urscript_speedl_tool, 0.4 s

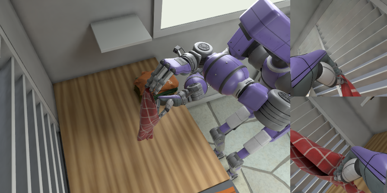R 48 784 514, -45 19 -88, -89 -7 44, 0, tips 13 41 125, 21 49 125, 4 50 126, -12 46 122. L 15 512 451, -68 51 -52, 32 85 41, 0, tips 15 -40 125, 23 -50 126, 4 -46 125, -12 -47 122. Base. Camera 1823, 0 78 62, 100 0 0

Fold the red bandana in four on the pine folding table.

speedl(in_tool([0.026, 0.020, -0.063, 0.13, -0.40, -0.24]), a=5) # right
rq_move(255) # right
set_thumb([0.000, 0.000, 0.000]) # right
set_index([0.000, 0.000, 0.000]) # right
set_middle([0.000, 0.000, 0.000]) # right
set_ring([0.000, 0.000, 0.000]) # right
speedl(in_tool([-0.014, -0.021, 0.038, -0.18, -0.02, -0.01]), a=5) # left
rq_move(255) # left
set_thumb([0.000, 0.000, 0.000]) # left
set_index([0.000, 0.000, 0.000]) # left
set_middle([0.000, 0.000, 0.000]) # left
set_ring([0.000, 0.000, 0.000]) # left
set_base([0.000, 0.000, 0.000])
